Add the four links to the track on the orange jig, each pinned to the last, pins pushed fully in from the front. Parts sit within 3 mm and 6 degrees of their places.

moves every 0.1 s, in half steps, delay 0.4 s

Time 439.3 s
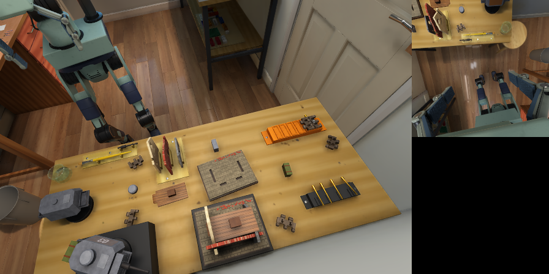C559 R389577365500600500410500457138e344489438

hold
B501501500
B502503500
B504505500
B506508500
B508511500
B509514500
B511516500
B513519500
B515521500
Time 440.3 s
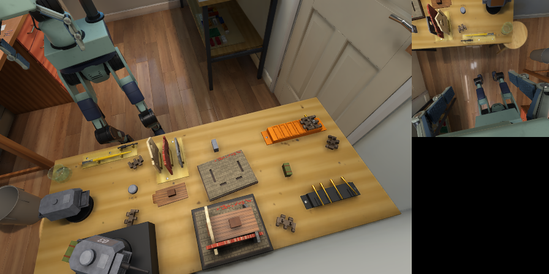C559 R391577365500600500410500457138e346489438

B517523500
B518525500
B519527500
B521529500
B523531500
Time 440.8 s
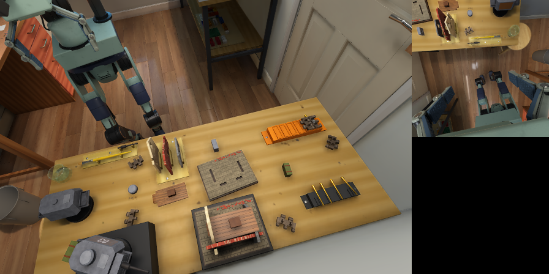C559 R404577363500600500410500457138e361489435

B524533500
B524535500
B525536500
B526536500
B527538499
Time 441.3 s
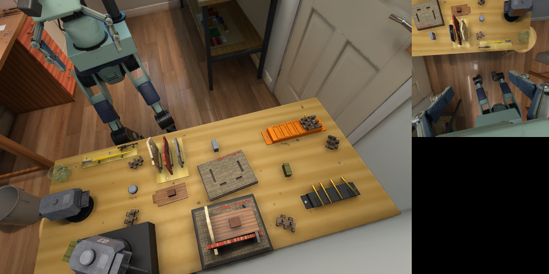C559 R421577359500600500410500457138e376489433

B527539499
B528539500
B528539500
B529540500
B529540500
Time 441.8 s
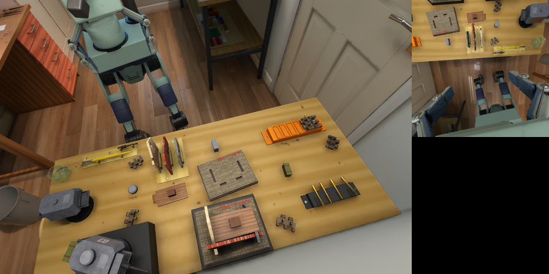C559 R447577355500600500410500457138e405489428

B528540500
B528540500
B528539500
B528539500
B527538500
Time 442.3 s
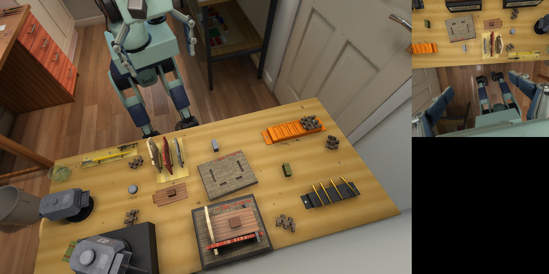C559 R470577350500600500410500457138e426489424

B526536500
B525535500
B524534500
B523533500
B522530500
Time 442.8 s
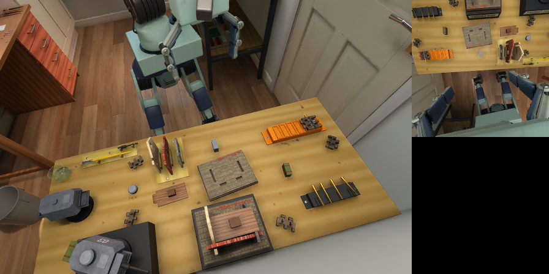C559 R499577345500600500410500457138e456489418

B520528500
B519527500
B518526500
B516523500
B514520500
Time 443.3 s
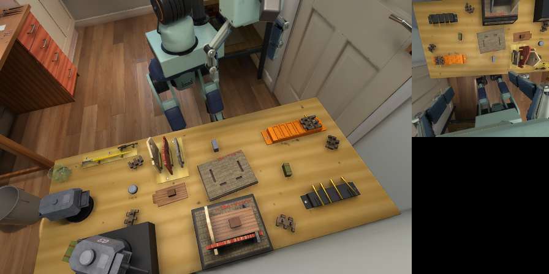C559 R518577342500600500410500457138e473489415

B513517500
B511515500
B509513499
B507511499
B506508500
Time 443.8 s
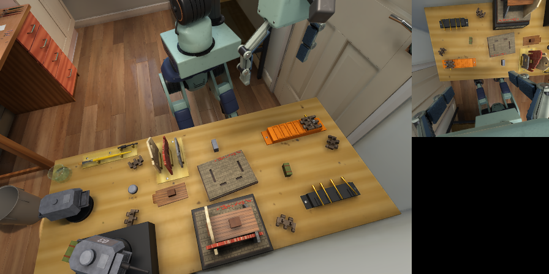C559 R534577339500600500410500457138e489489412

B504505501
hold
hold
hold
hold
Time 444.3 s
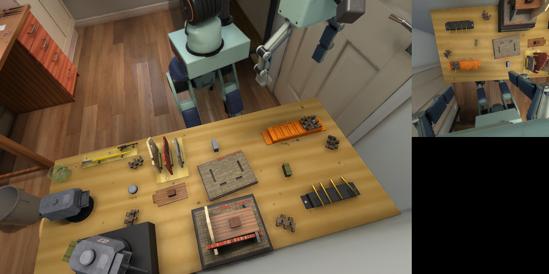C559 R542577337500600500410500457138e498489411

hold
R510510499500496500460
R522524497500492500460
R542546496500486500460
R558564493500482500460
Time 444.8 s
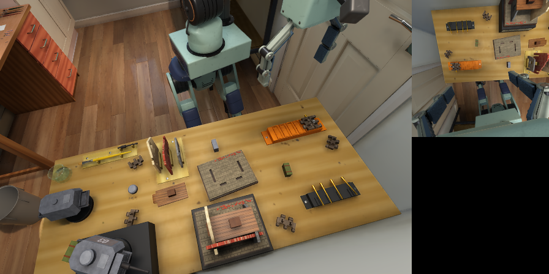C559 R543577337500600500410500457138e498489411

R568576492500478500460
R573580489500476500460
R573580489498474498500
R575582491498474498500
R573580491500476498500
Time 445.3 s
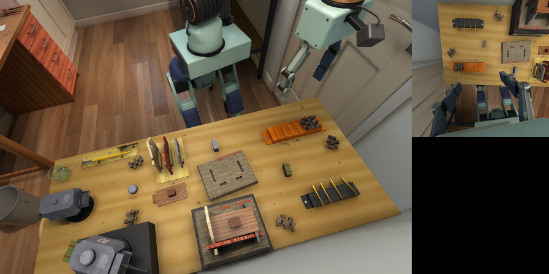C559 R553588336500600500416500446096e503490405

R573580491500476498500
R573582491498474498500
R573582491498474498500
R573580489500476498500
R569578490500478498500
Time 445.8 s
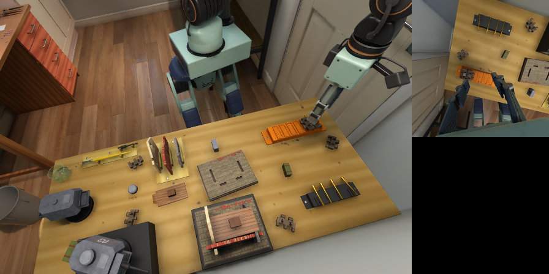C559 R573611334500600501431500428063e517498390

R557572491498480498500
R542560496498484498500
R522538497
R508522497
R500510498
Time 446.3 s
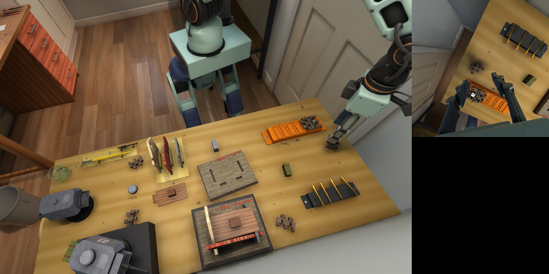C559 R592633332500600501449500414063e534513378

R500506500500500500500
hold
hold
hold
hold
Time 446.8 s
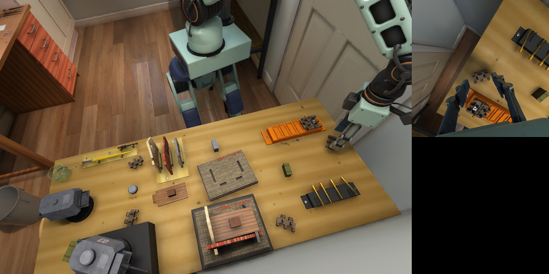C559 R597641331500600500453500412063e539520374

hold
R500508498500498500494
R500518498
R500526498
R500528498
R500522500
R500512500
hold
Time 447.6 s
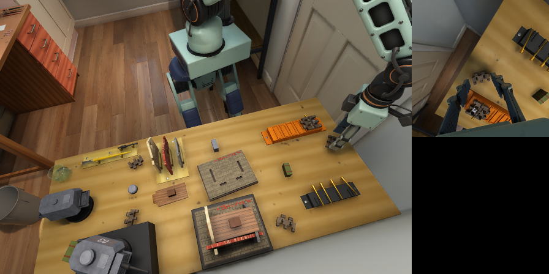C559 R597643331500600500454500411057e540522373

R500502500
R500500500500500500460
R500500500500500500460
R500500500500500500460
R500500500500500500460
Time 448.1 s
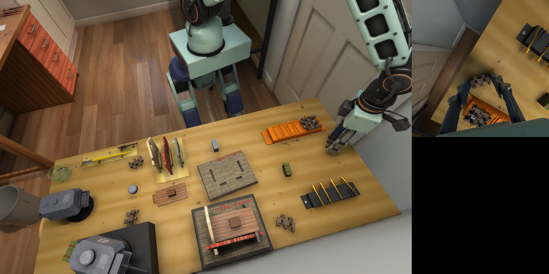C559 R597647331500600500454500411057e541523372

R500500500500500500490
R500500500500500500490
R500500500500500500490
hold
hold
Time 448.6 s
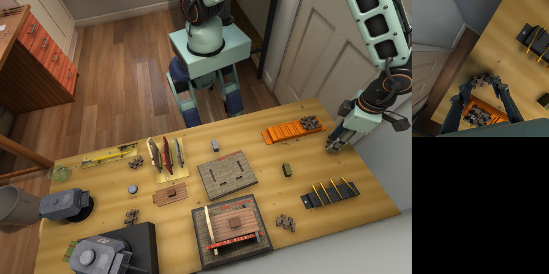C559 R597647331500600500454500411049e541523372

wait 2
R500486500
R498470500500502500500
R495452505500516500500
R489444508500532500500
R481456511500548500500
R478474513500564500500
R474486516500570502500
R474488516500570502500
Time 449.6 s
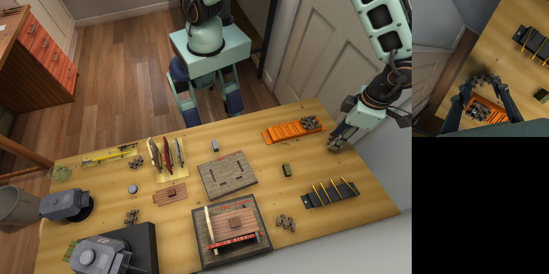C559 R596641331500600500449500414049e539520374

R474490514500570500500
R474492514500570500500
R474492516500570500500
R474494516500570500500
R474496516500570500500
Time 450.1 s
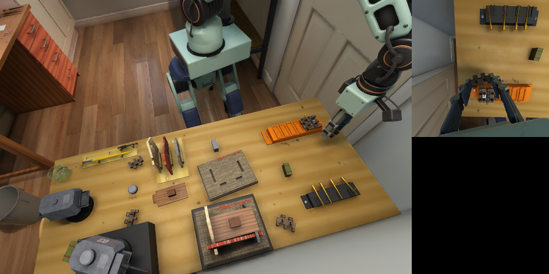C559 R590634335500600500411500455049e537512382

R474498516500570502500
R474496516500570502500
R474498516500570500500
R474498514500570500500
R474498516500572500500
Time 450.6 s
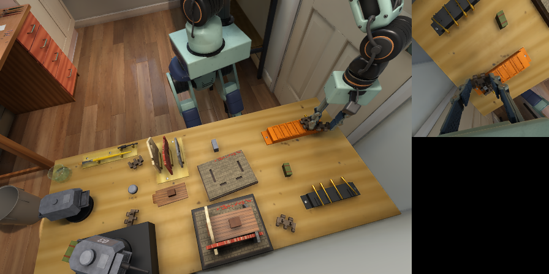C559 R583632339500600500402500520049e536508389

R474498516500570500500
R476500516500568500500
R479512511500556500500
R485526508500540502500
R491528505500522502500
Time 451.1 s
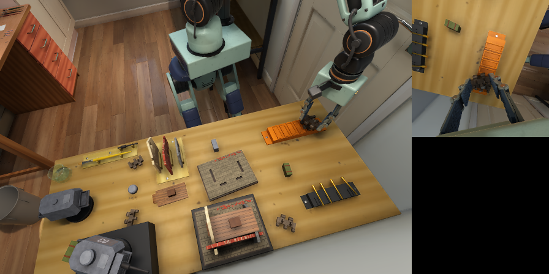C559 R575632344500600500441500580049e535504397

R496520503
R500510500
hold
hold
R500500500500500498500
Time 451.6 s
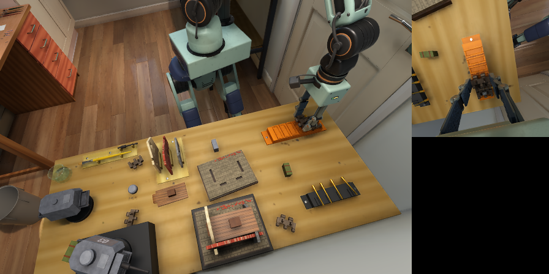C559 R571637346499600500475500597049e538505399

hold
hold
hold
R500504500500500498500
R500510500499502496500
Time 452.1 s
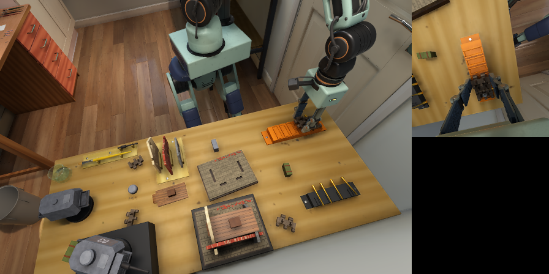C559 R571638346500600500475500597049e538505398

R500514500
R500514500
R500512500
R500510500500500500510
hold
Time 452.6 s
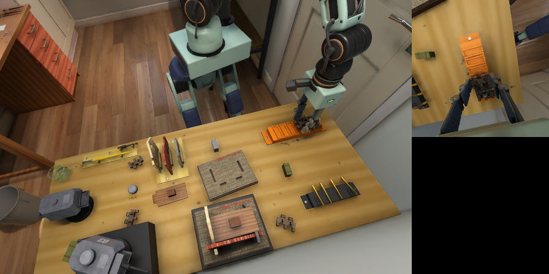C559 R571639346502600500476501597049e538505398

hold
hold
hold
hold
R500486500
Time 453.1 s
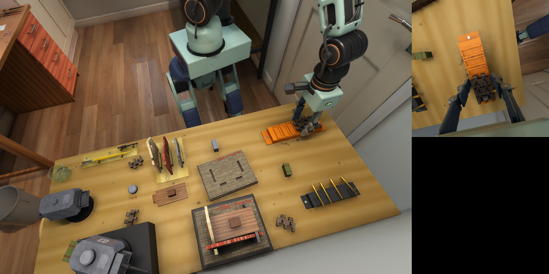C559 R571642346502600500476501597059e539507396

R502470498500496500500
R504464483500484500500
R507468467500470500466
R514482447500450500500
R516494433500436502500
R517502435498438502500
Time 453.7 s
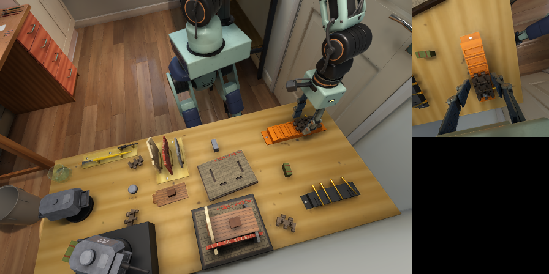C559 R571636345502600500471501596059e537505397

R515502441498444500500
R515502441500442500500
R515506435500438500500
R516508429498434500500
R519508426498430500500
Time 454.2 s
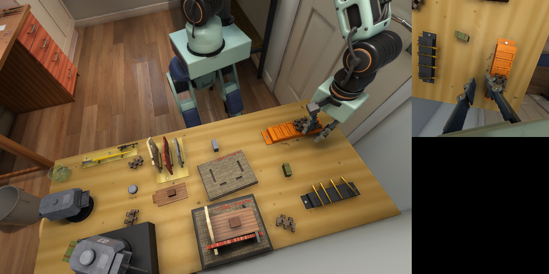C559 R575634330501600500431501572025e537509389

R519508424500428500500
R517510425500428500500
R515514437498440500500
R511520454498454500500
R508520474500472500500
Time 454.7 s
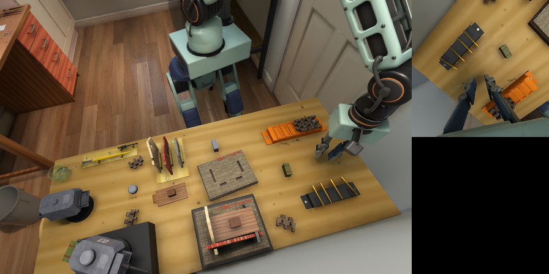C559 R580636312500600500402500519025e538518375

R504518489
R502510498498498498500
R500506500
hold
hold
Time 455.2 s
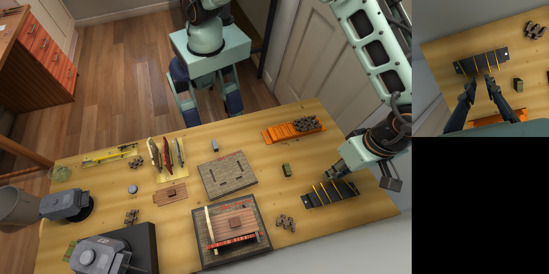C559 R584640299499600501403499476025e538531363

hold
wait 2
R500504500500500500490
R500510500
R500514500
R502514500
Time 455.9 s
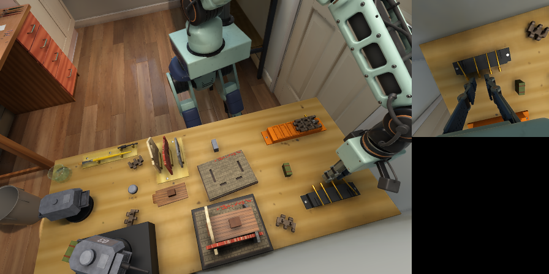C559 R584641299500600500403500476025e538531362

R502512500
R500510500
hold
hold
R500500500500500500484
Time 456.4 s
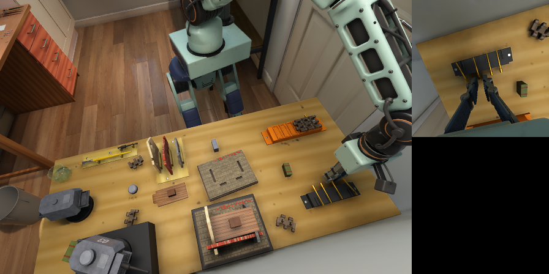C559 R584644299500600500403500476015e539533361

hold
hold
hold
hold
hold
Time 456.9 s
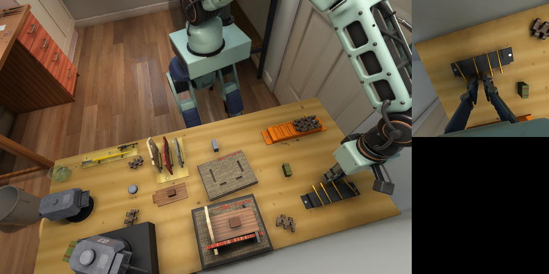C559 R584645299500600500403500476014e539533361

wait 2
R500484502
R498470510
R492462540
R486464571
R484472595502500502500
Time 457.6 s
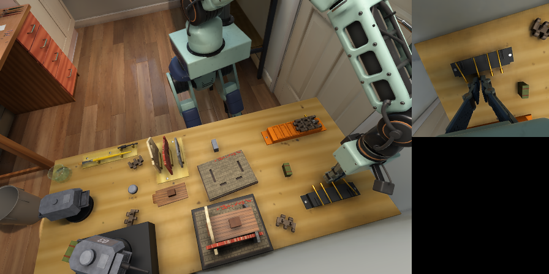C559 R584644299500600500403500476006e538532362

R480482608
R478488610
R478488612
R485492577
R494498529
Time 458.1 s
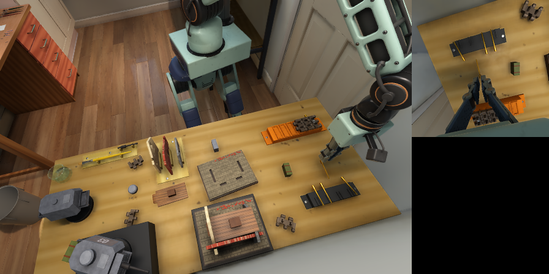C559 R580636318500600500403500476000e534516374

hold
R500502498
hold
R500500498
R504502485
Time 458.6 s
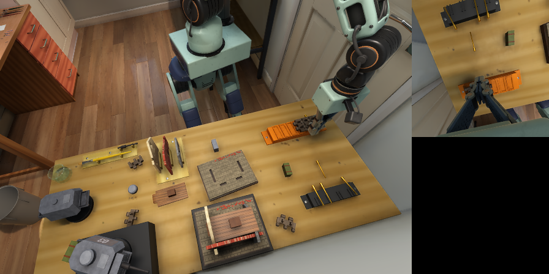C559 R576634334500600500403500476000e531508384

R507506469502502500500
R512514442504504499500
R515522423504506499526
R514534431504504501500
R509540452502504500500
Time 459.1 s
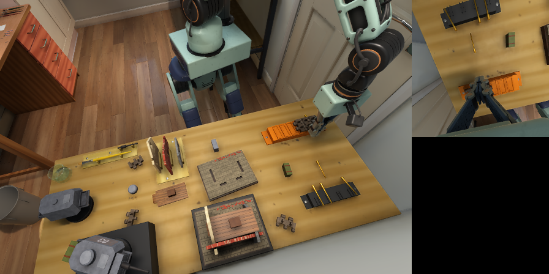C559 R577635331499600501403500476000e532510381

R504534475
R501522490
R502510500
R502504500500500500500
hold
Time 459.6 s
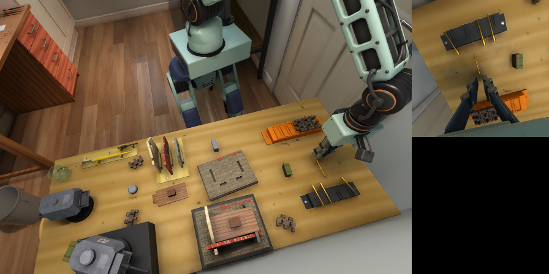C559 R580643317499600505402500480022e536521370

hold
hold
hold
hold
R498506500500498500490
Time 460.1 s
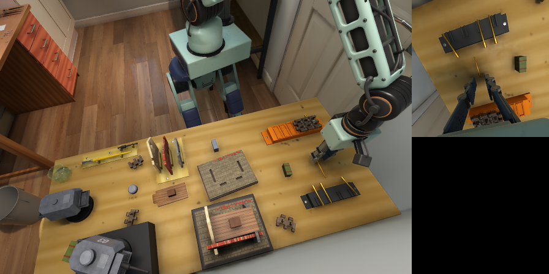C559 R580645316499600504402500480026e537523369

R498512500
R498516500
R500514500
R500512502
R500510500
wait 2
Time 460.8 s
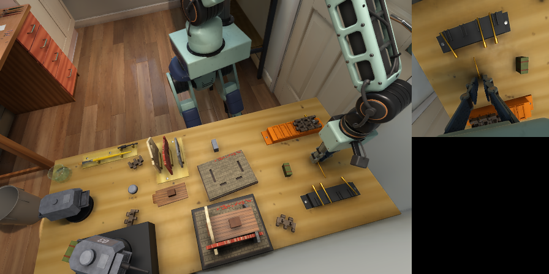C559 R580647316499600504402500479016e537524368

R500502500500500500492
R500502500500500500492
R500502500500500500492
R502502500500500500490
hold
hold
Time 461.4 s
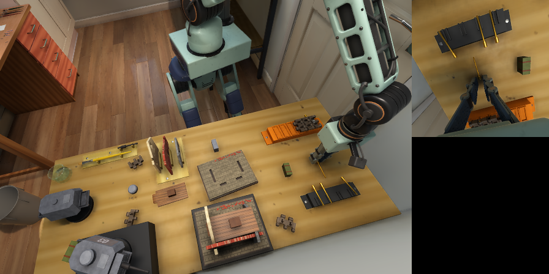C559 R580648316499600504402500479014e538525368

hold
hold
R500486500
R499470504
R495448521
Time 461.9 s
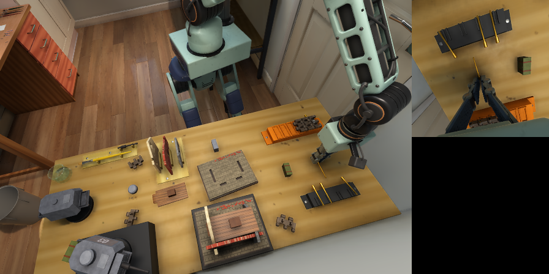C559 R580649316499600504402500479006e538525368

R492440544
R486448571500498502500
R482468586500498502500
R485482577500498500500
R487490565500498500500
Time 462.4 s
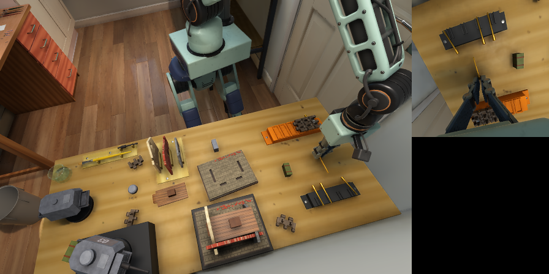C559 R579641319500600504402501479006e536520370

R488496570
R484500585500498500500
R482500598
R481500602500498500500
R482502594
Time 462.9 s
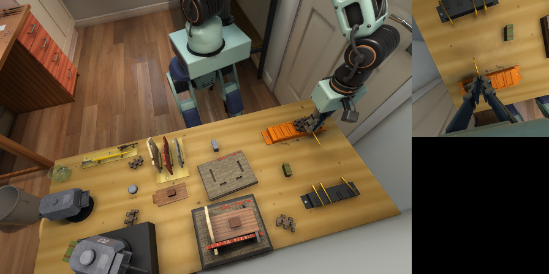C559 R575634339500600503402500478006e530507384

R485506579500498502500
R491522550
R495536523
R497534507
R498524500
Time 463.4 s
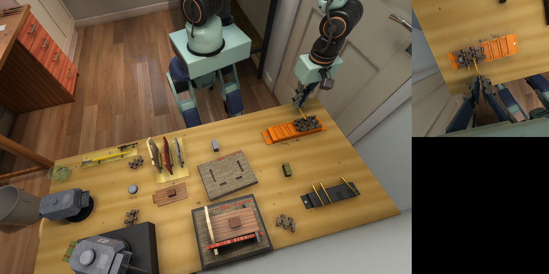C559 R569635366500600501403500476006e524498399

R500512500500500498500
hold
R500500500
hold
hold
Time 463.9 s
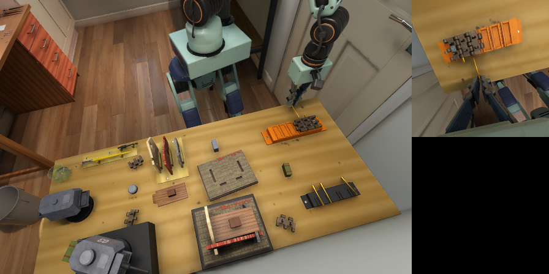C559 R569642369499600502403500476006e528500397

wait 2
R501500494
R500500488
R500500488
R501500492
R501500496
hold
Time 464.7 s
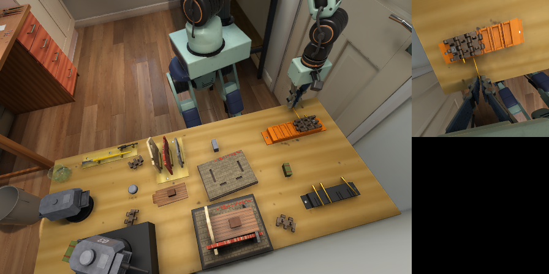C559 R569642369500600502403500476006e528500397

hold
hold
R502500490498500500500
R505500477
R507500467498500500500
R508500460
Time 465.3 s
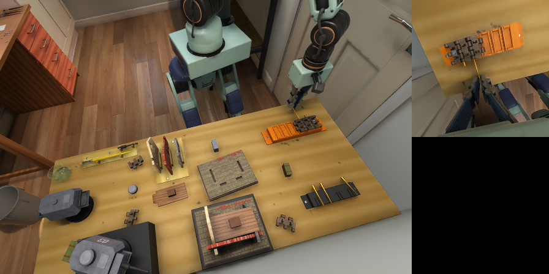C559 R569642367500600502403500476006e528501396

R507500465498500498500
R506500471
R505500481
R504500487
hold
